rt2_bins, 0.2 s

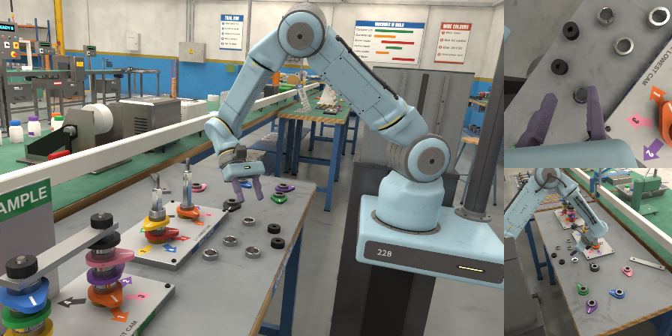R 188 -397 75, 44 47 -76, 73 -68 0, 44. Camera 1038 -144 404, -93 -26 -27, -28 96 6

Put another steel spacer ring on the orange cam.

0 128 129 111 128 128 135 100
